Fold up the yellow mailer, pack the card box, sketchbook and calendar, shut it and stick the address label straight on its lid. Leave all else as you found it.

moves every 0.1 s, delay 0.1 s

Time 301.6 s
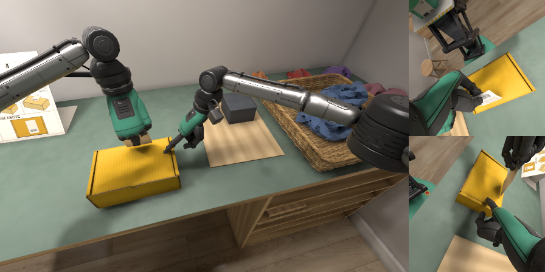C547 R497609344533594503406533492000t530583585i528650588m505541565r490538558l486529574e571548298 L453584333485588545466453581000t515460624i524451625m506448625r490457556l478458551e395548280 E500541

Ri498495507 L501508498
Ri498495506 L501507493
Ri498495506 L502506491
Ri499495506 L503506490
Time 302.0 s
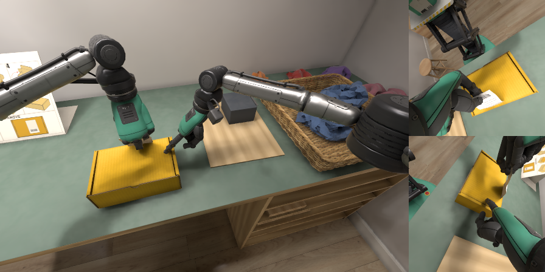C547 R497609344532595503406533491000t530583585i527648590m505541565r490538558l486529574e571548298 L454587332484588544466453581000t515460624i524451625m506448625r490457556l478458551e395549279 E500541

L503507490
Ri500496505 L502508491
Ri501496505 L502508492
L502508492
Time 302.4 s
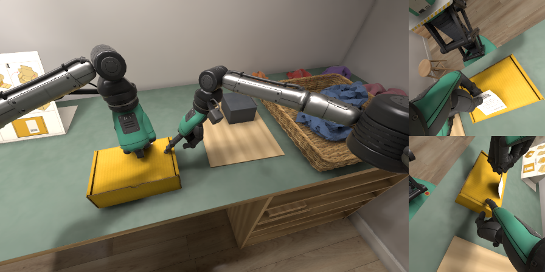C547 R497609344532595503406532491000t530583585i527648591m505541565r490538558l486529574e571548298 L455590328484588544466453581000t515460624i524451625m506448625r490457556l478458551e394551277 E500541

Ri502497504 L502506494
Ri502498503 L501503498
Ri501498503
hold
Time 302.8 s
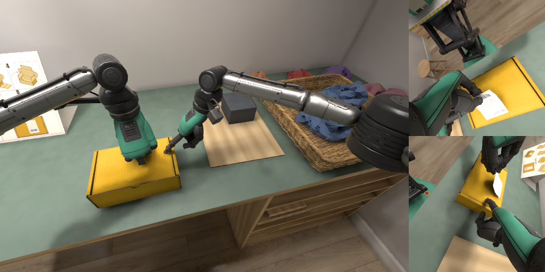C547 R497609344532595503406533492000t530583585i528648590m505541565r490538558l486529574e571548298 L455593326484588544466453581000t515460624i524451625m506448625r490457556l478458551e393552276 E500541

Ri500497505
Ri499496505 L501502498499500500500
Ri498495506 L501506497498500500500
Ri498495506 L501510496498500500500
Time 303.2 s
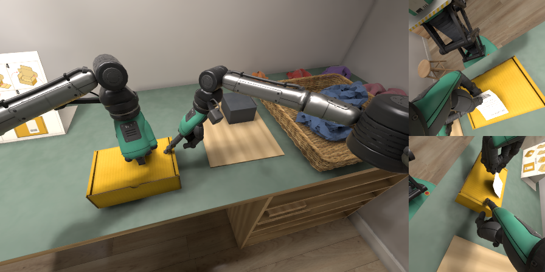C547 R497609344533595503406533492000t530583585i528649590m505541565r490538558l486529574e571548298 L455593325484588544466453582000t515460624i524451625m506448625r490457556l478458551e393552276 E500541

Ri498495506 L501511496498500499500
Ri498496505 L501511496497500499500
Ri499497505 L501510497496500499500
Ri500498504 L501511497496500499500
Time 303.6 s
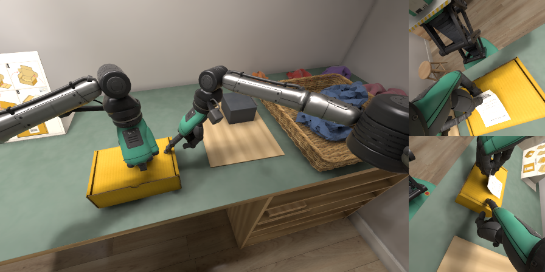C546 R497609344532595503406533491000t530583585i527648591m505541565r490538558l486529574e571548299 L456598324485590541466457583000t515460624i524451625m506448625r490457556l478458551e394554276 E500541

L501511498496500499500
Ri501495507 L500508499496500499500
Ri501495506
L501501499
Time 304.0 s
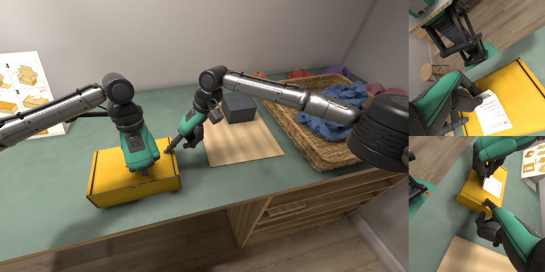C547 R497609344532595503406532491000t530583585i527648591m505541565r490538558l486529574e571548298 L456603323486593535465462586000t515460624i524451625m506448625r490457556l478458551e394556276 E500541

Ri501498503
Ri501501499
Ri500502497 L500499500
Ri500502497 Lt502487496i499503499m500505498
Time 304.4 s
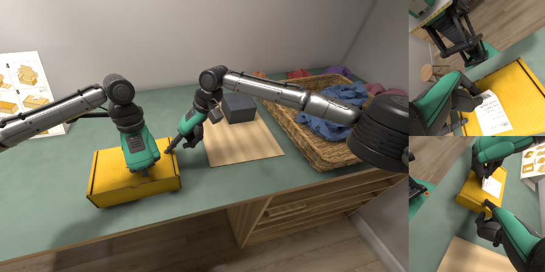C547 R497609344532595503406532491000t530583585i528648591m505541565r490538558l486529574e571548298 L456603322486593535465463586000t515460624i524451625m506448625r490457556l478458551e394556276 E500541

Ri499501498 L500499500498500499500t501496499i500501500m500502499
L500499501497500499500t500501500i500499500m500499500
Ri499499501 L500500502496500499500t500501500i500499500
L500500502495500499500t500502500i500496501m500498500
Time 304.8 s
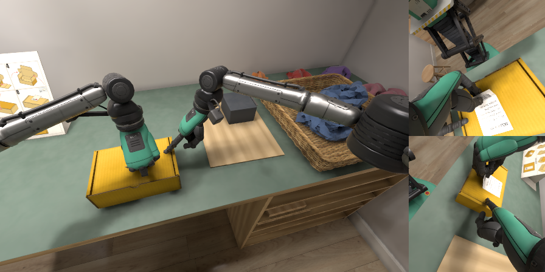C547 R497609344533594503406533491000t530583585i527649589m505541565r490538558l486529574e571548298 L456603322487594532465465587000t515462625i524450626m506448625r490457556l478458551e395556276 E500541

Ri499500500 L500500501494500499500t500502500m500497500
Ri500501498 L500500501494500498500t500505499i501491501m500494500r500501502l500501501
Ri500502497 L500500501494500498500t500510499i501482499m500489500r500503503
Ri501502497 L500500501493500498500t500514500i500476497m500485501r500502506l501502505
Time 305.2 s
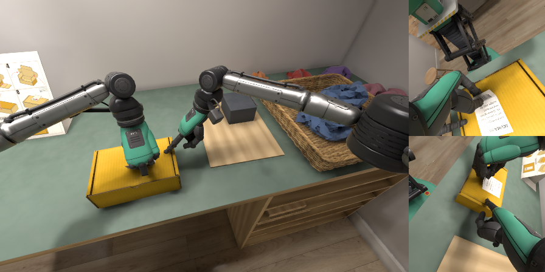C547 R497609344532595503406533491000t530583585i527649590m505541565r490538558l486529574e571548298 L456603323489596525464473589003t515465625i523450626m506444625r490458556l478458551e396556278 E500541

Ri501501498 L499501502493500498500t500517500i500469495m500482500r500501504l501501503
Ri501499502 L499501501493500499500t500518500i498471496m500482500r500500503l501501506
Ri500495507 L499501501494500499500t500516500i500485501m500484500r500500502
L500500501494500498500t500509500i500498502r500500502l500501504e504498505
